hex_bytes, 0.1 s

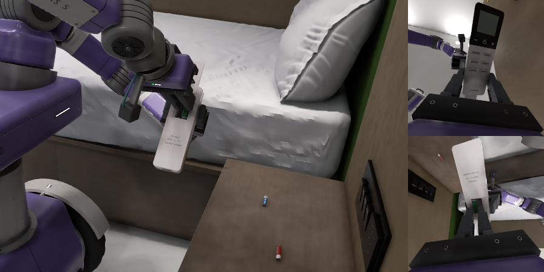R -13 260 680, 35 69 64, -92 12 37, 14. L -9 288 709, 0 -59 -81, 98 15 -11, 53. Camera 626, 4 43 90, 100 -9 0

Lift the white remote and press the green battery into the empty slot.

8048057F77FF80C801D9B8008008008008008008D9
